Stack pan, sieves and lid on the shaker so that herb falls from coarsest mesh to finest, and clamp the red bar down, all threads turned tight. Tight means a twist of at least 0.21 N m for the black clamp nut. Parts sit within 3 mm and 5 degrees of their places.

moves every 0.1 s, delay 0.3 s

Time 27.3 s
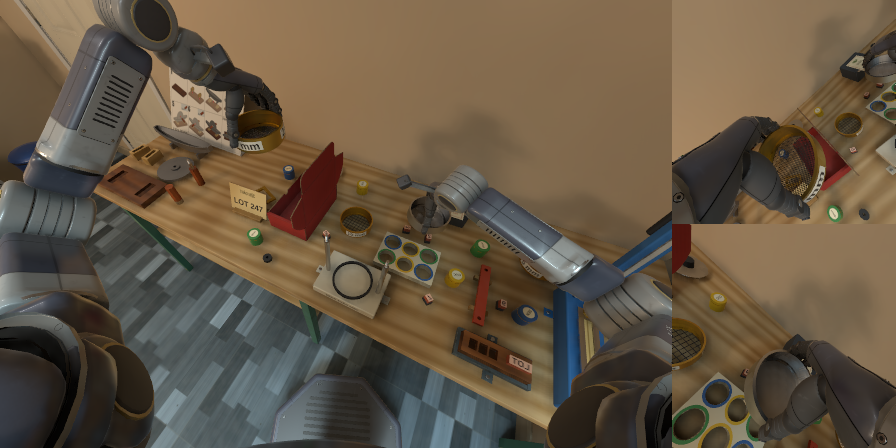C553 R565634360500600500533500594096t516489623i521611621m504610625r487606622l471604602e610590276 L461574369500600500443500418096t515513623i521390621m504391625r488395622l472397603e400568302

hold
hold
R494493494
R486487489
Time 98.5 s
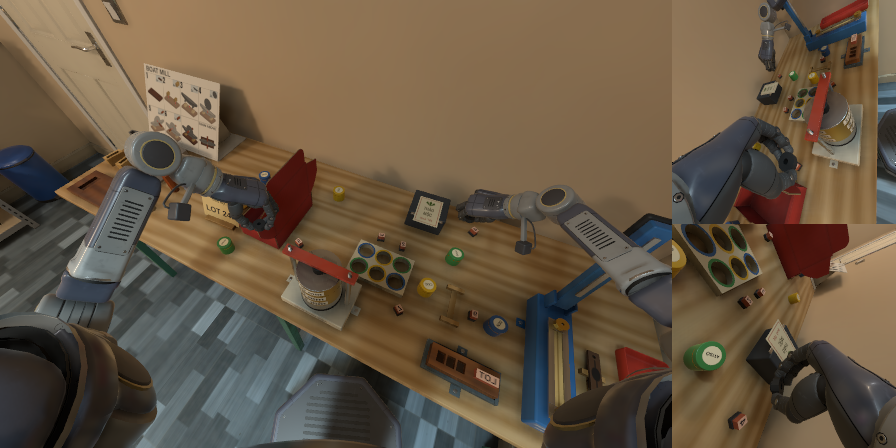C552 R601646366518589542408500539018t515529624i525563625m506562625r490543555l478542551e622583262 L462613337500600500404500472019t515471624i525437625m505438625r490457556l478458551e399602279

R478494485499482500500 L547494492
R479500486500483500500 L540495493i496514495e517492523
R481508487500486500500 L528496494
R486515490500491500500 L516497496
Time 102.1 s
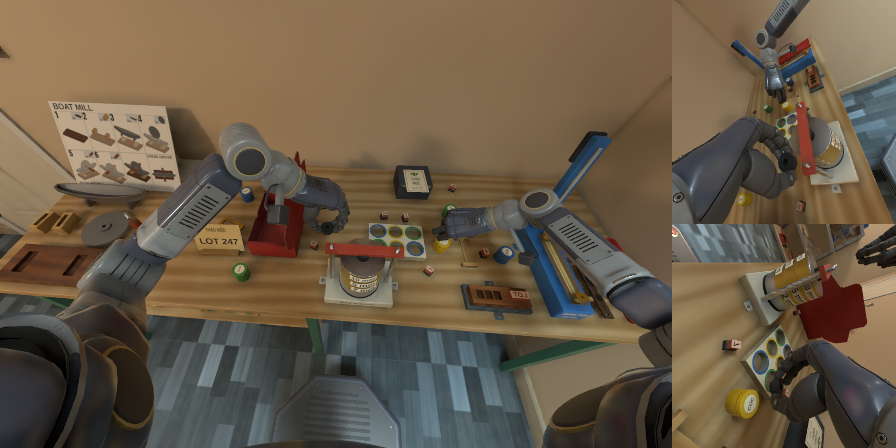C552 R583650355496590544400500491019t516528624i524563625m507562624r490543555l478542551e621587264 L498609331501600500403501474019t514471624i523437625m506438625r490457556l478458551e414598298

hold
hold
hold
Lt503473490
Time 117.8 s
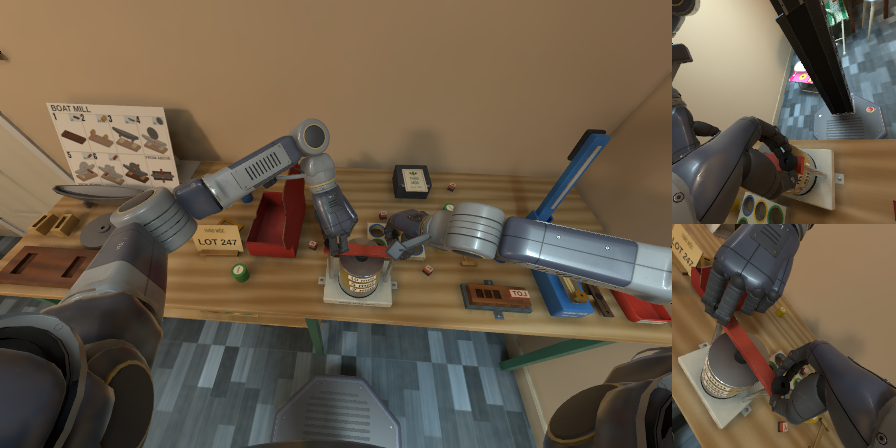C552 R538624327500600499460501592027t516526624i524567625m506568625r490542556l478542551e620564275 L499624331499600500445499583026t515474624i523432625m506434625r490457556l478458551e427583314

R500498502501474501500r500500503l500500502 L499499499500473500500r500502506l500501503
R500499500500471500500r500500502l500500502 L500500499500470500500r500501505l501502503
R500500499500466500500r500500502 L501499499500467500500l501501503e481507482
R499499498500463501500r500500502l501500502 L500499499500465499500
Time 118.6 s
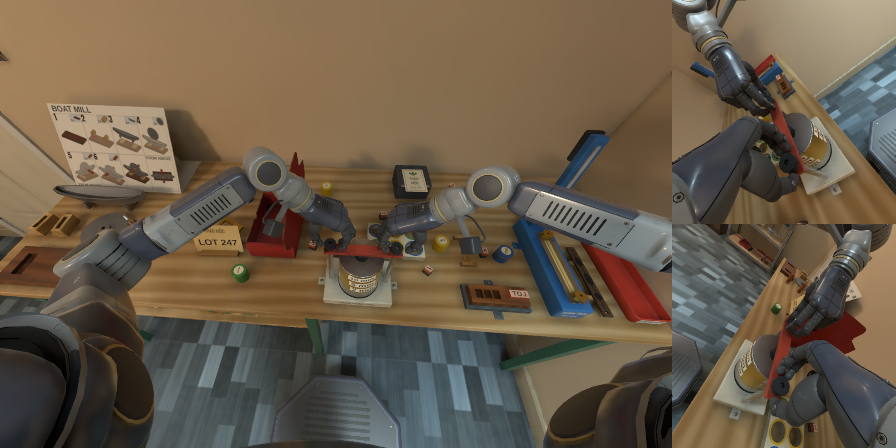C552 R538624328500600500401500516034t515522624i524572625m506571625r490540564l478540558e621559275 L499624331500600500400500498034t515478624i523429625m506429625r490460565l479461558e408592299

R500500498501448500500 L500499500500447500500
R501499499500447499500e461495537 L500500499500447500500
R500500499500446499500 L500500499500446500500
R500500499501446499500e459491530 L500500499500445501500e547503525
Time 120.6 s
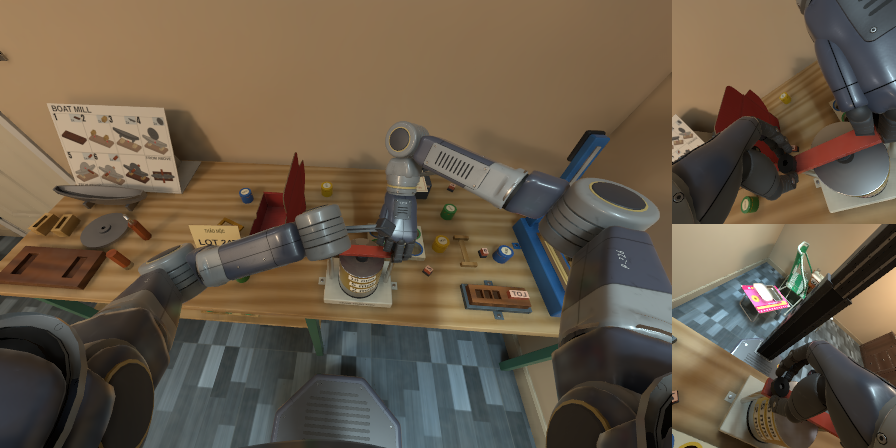C552 R538624328500600500490500400026t516526625i524567625m506567625r490540566l479540559e591569304 L499624331500600500508500400026t516475624i523434625m507434625r490460566l479461559e430605302

R500500499500505500500t502516495i498493498m500494497r500500498l500500499 L500500499500504500500t500491498i500503499m499505498
R500500499500509500500t503526491i498489496m500489495r500500497l500500497 L500500498500509500500t502479495i499507497m499509496r500500498l500499498
R499499499500524500500t504529489i498486495m499487494 L500500498500525500500t502474492i498510496m499513495r500500497l501500497e474495493
R499499498500542500500i498486495m499486494r500500497l501501498 L499500499500542500500t501480494i498509497m500510496l501499497
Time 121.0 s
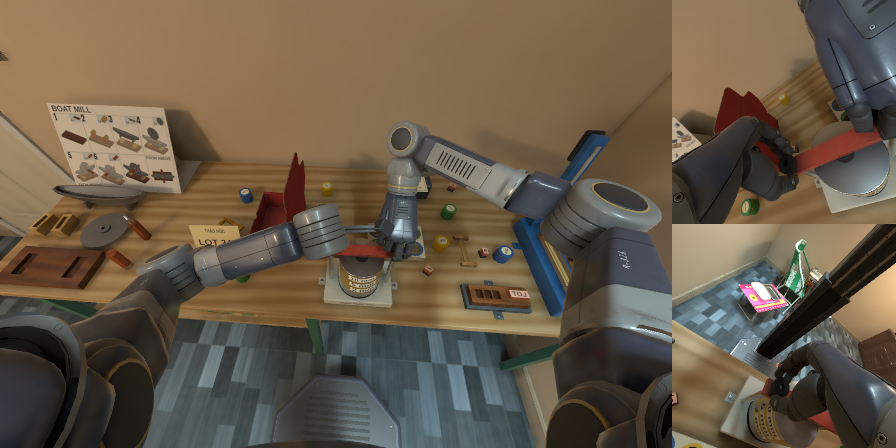C552 R538624328500600500488500401023t515527625i524564626m506565626r490540566l479540559e592569303 L499624331500600500505500400024t515476624i524438626m507436626r490460566l479461559e429605301

R499499498500552500500i497486495r500500497l501501498e535513471 L499499499500552500500t501479494i498509497m500511496r500500497l501499498
R499499498500554500500l501501498 L499499499500554500500t501477492i498511496m499512495r500500497l500500498
R499499498500552500500r500500497l500500498e533512463 L498500499499553499500t501474491i498512495m499513494l500500498
R499499499500550501500e530508462 L498500499499551499500t501473490i498513495r500500497l500500498
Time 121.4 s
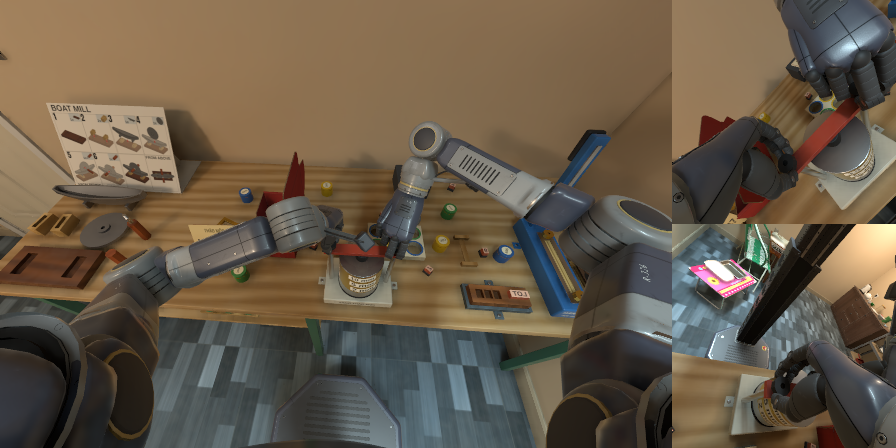C552 R538624328500600500445500417019t515529624i525563625m506564625r490540562l479540556e599572298 L499624331500600500460500408020t516473624i524438625m506438625r491460563l479461556e419603298

R499499499500550501500r500501497l500500498 L498499500500550499500m500514494l500499498
R499499499500551500500e523499465 L498499500500551499500r499499497l500499498
R499499499500550500500 L498499501499550499500
R499499499500546500500r500501498l500501498 L499499501499547499500
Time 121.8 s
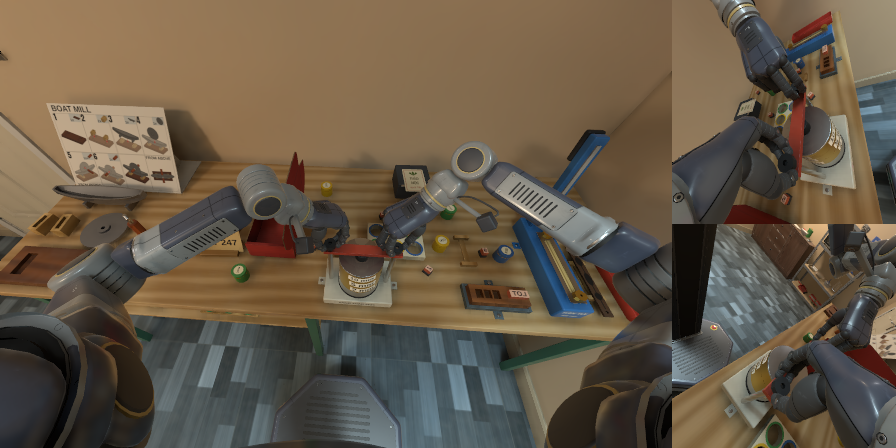C552 R538624328500600500402500479019t515529624i524563625m505564625r490540559l479540554e613576282 L499624331499600499407499463019t517472624i523438625m506437625r491460559l479460554e406595295

R498499499500544500500e505508484 L499499501500545499500r500499499l500499499
R498499499500544500500e494535487 L499499501500544500500
R498499499500545500500e481556492 L499499501500545500500
R499499500500547500500e472553503 L499499501500547500500t499475491i498514495r500499499
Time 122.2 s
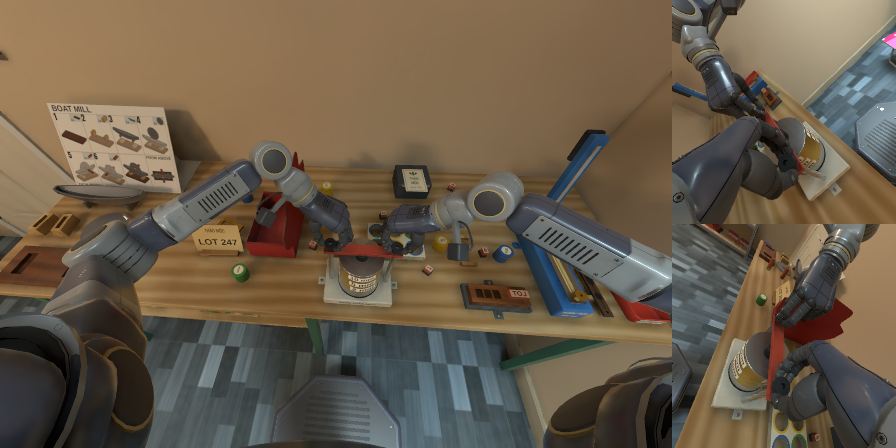C552 R538624328500600500413500549019t515530624i524563625m505564625r490542557l478541551e622575269 L499624331500600499406500533019t517472624i524438625m507437626r490459557l479459552e411590303

R499499500500550500500 L499499501500550500500
R499499500500541500500 L499499501500540500500e535479519
R499499500500521499500 L500499501500520501500
hold
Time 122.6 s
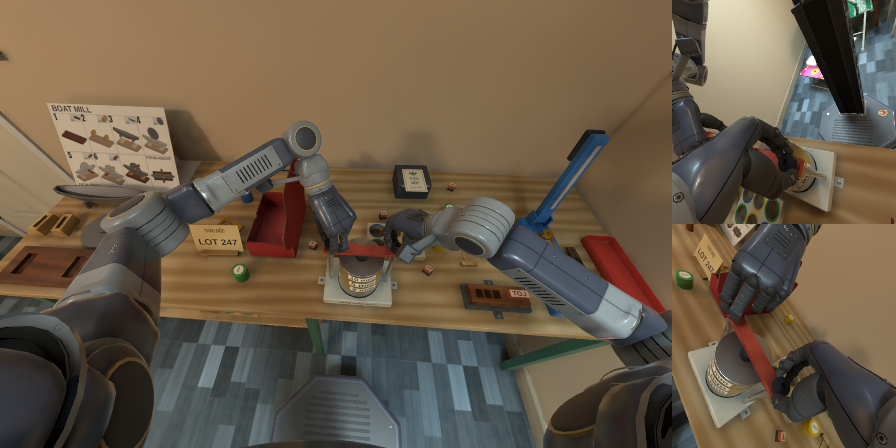C552 R538624328499600500463500593019t514529624i524563625m505564625r490542556l478542551e615594265 L499624331500600499448501586019t517472624i524438625m507437626r490458556l478458551e424584313

hold
R499499500500498499500t503521493i498489497m500490496r499501500 L500499501500498500500t499481494i498511497m499512495r500499500
R499499500500495500500t501507498i499496499m500496499r500501500 L500499501500496500500t500493499i499504499m500504499
R499499499500492500500t500499500i500501500m500501500r500499500 L500499500500492500500t500501500i500499500m500499500r500501500
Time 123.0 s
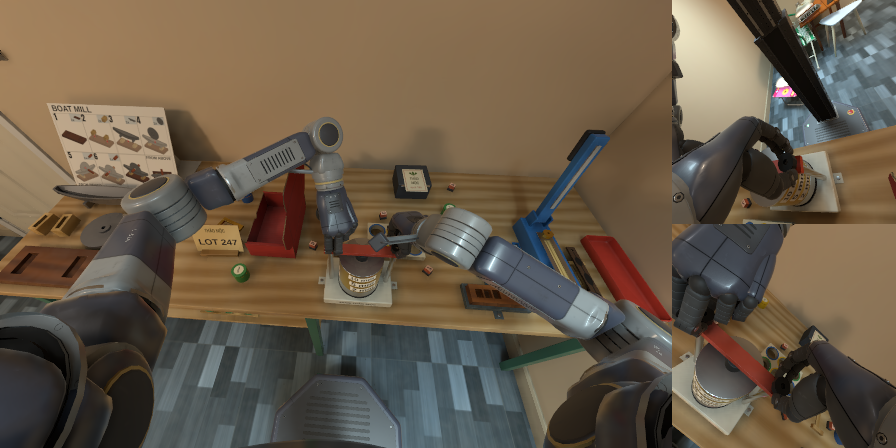C552 R538624328499600501491499600019t514529624i524563625m505564625r490542556l478542551e609599271 L499624331499600499473501596019t516472624i524438625m507437626r490458556l478458551e433578318

R499499499500487499500t500498500i500502500m500502500r500499500 L500499500501487500500t500502500i500498500m500498500r500501500
R499500499499473499500t500498500i500503500m500503500 L500500500501473501500t500503499i500497499m500498499e478508490
R500500498499459500500t500497500i500504500m500504500 L499500499500459501500t500504499i500497499m500497499
R501499499500453500500t500495500i500505500m501505500r500499502l500499504 L499499499500453500500t500504500i499494499m499494499r500500503l500500503e461515477
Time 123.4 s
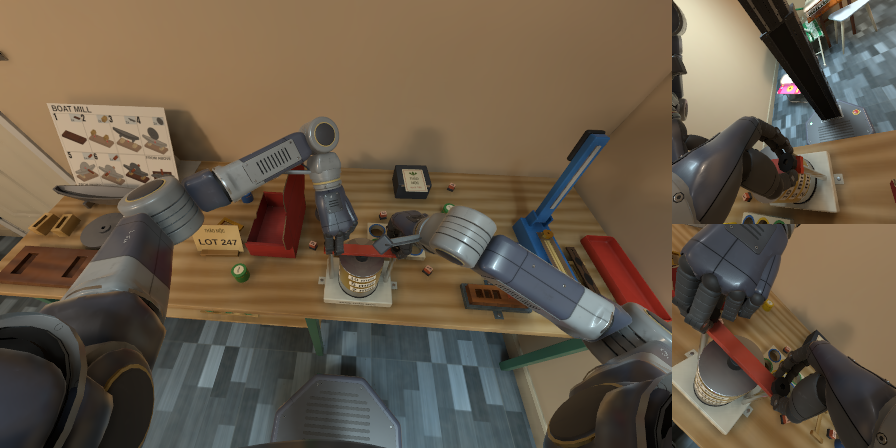C552 R538624328499600501482499598023t515527624i524564625m505565625r490542556l478542551e610598270 L499624331500600499465501594023t516473624i525436626m507434626r490458556l478458551e432579317

R501499499501453500500t500497500i500504500r500499506l500499503 L499499499501452500500t499503501r500501504l500501503
R500499500501453501500r500499505l501498505 L499500498501452500500t499501501i499497501m499498500r500501507l501502506
R500499500500452501500l500500503 L500500498500452500500e471510475
R500500499500451500500r500501504l500500503 L500499499500452500500i500501500r500501504l500500503
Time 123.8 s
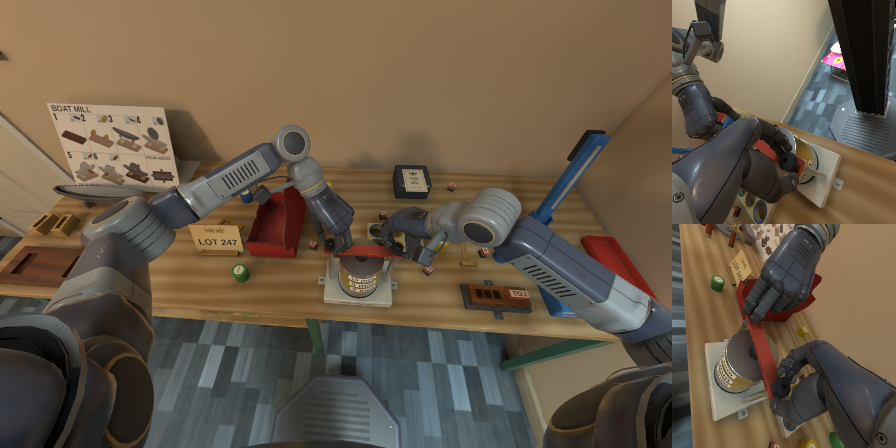C552 R538624328501600500429501571032t515523624i524569625m506570625r490541557l478541553e617591265 L499624332499600499418500558032t516477623i524430625m507429625r490458558l478459553e419584310

R500500499500451500500l500500503 L500499499500452500500i500501500m500501500r500500502l500500502e485512480
R499499499500452500500l500500502 L501499498500453500500r500500502
R499499499500453500500r500500502 L501499499501453500500
R500500499501453500500l501499501e475487537 L500500499501453500500l500501501
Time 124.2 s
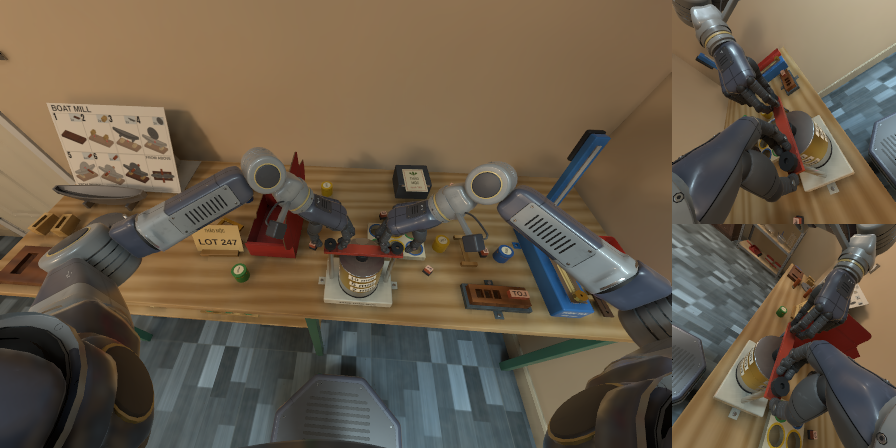C552 R538624328500600500400500507034t515522624i524571625m506571625r490541563l478540557e616586272 L499624331499600499401499489034t515478624i524429625m506428625r490460564l479460558e406588300

R500500499501451500500r500499501 L500500499500451500500
R500500499500448500500e468479537 L500499500500448500500
R500500499500447500500e468462537 L500499500501446501500
R500499499500447500500e468449533 L500500500501446501500
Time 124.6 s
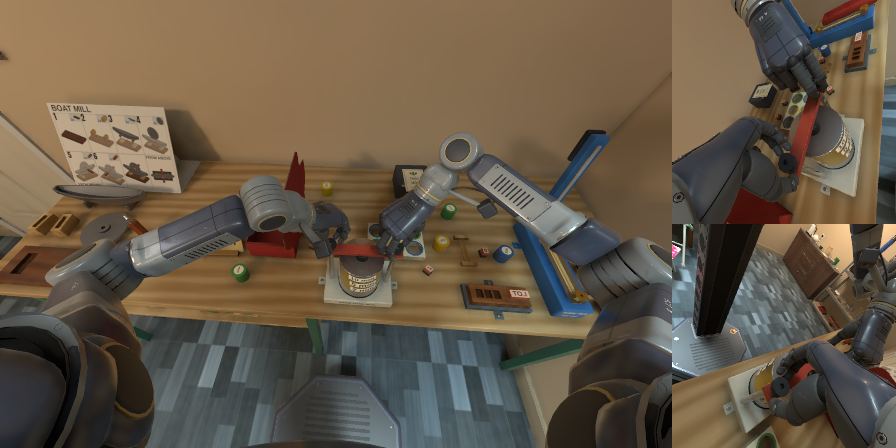C552 R538624328500600500420500440034t515522624i524571625m506571625r490541566l479539559e607582287 L499624331500600499431499427034t515478624i524429626m506429625r490460566l479461559e406594296

R500499499500463500500e474463522 L500500499500461501500
R500499499500484500500 L499499499500483501500
hold
hold
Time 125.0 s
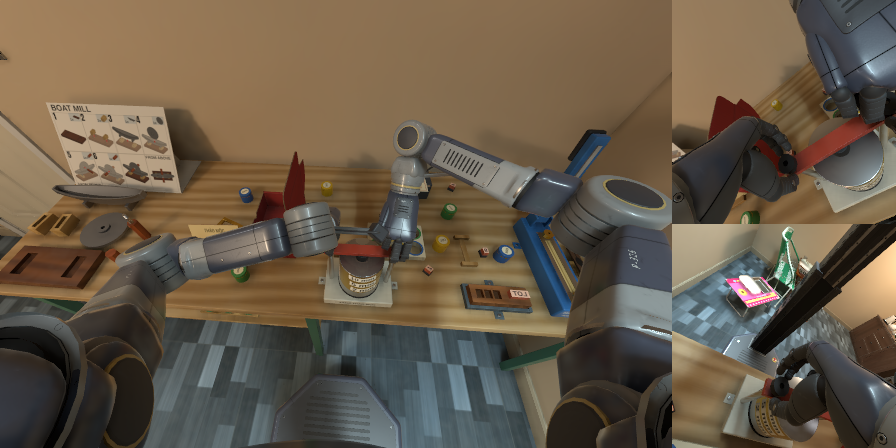C553 R538624328500600500485500401034t515522624i524571625m506571625r490540566l479539559e594566302 L500624331501600500501500400034t515478624i524429626m506429625r490460566l478461560e423600303

L500500499500500501500
L500500499
hold
R500500499
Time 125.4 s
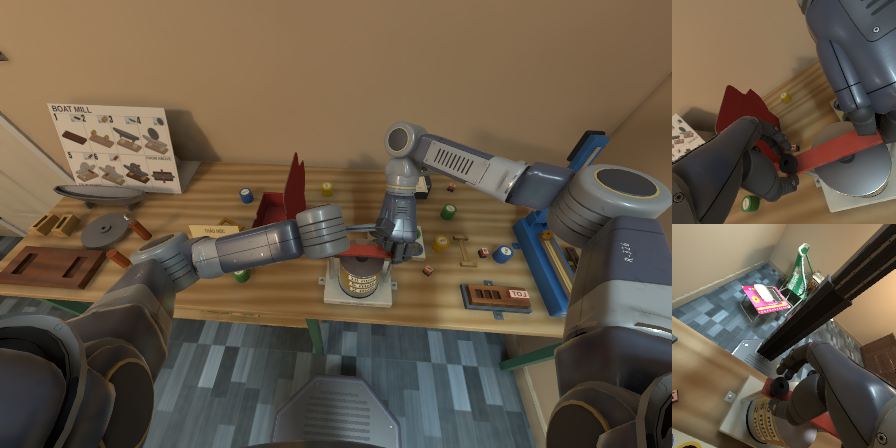C552 R538624328500600500491500400034t515522624i524571625m506571625r490540566l479539559e591564305 L499624331500600500508500400034t515478624i524429626m506429625r490460566l478461560e428600305

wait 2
Rt500502500i500498500m500498500 Lt500499500i500503500m500502500
R500500499501501500500t500505500i500495500m500495500 L500500499500501500500t500495500i500506500m500505500
Ri500495500m500495500 Li500506500m500505500
R500499498500501500500t500504500i500494500m500495500 L500499499500501500500t500496500i500506500m500505500
R500499499500502500500t500504500i500494500m500495500 L500499499500502500500t500501500i500506500m500505500
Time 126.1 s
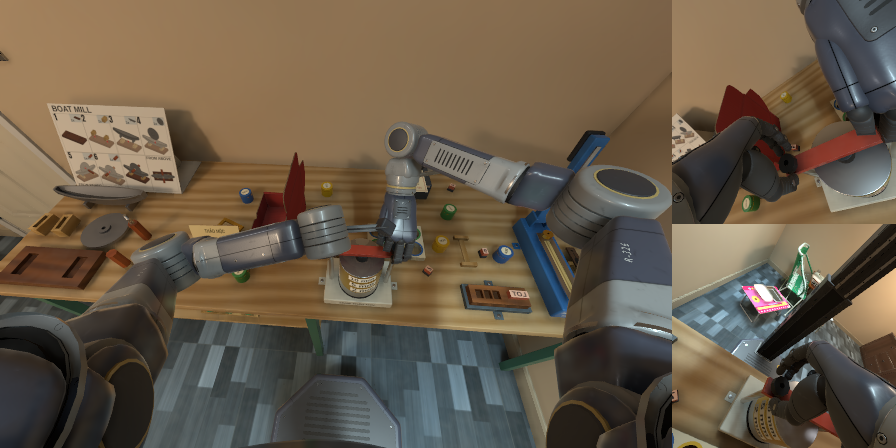C552 R538625328500600500491500400032t515523624i524570625m506570625r490540566l479539559e591564304 L499624331500600500508500400032t515477624i524431626m506430625r490460566l478461560e428600305

R500500499500503500500t500499500i500494500m500495500 L499499499500503500500i500502500m500505500
R500500499500506500500t500502499i499498499m500499499 L499500499500505500500m500505500
R500500499500511500500t501512497i498494498m500495498r500500499l500500499e506499497 L500500499500511500500t501488498i499507498m500504498r500500499l501500499
R500500500500528500500t503524493i498490496m500491496r500500497l500500497 L500500499500528500500t502478494i498512496m500508495r500500497l501499498
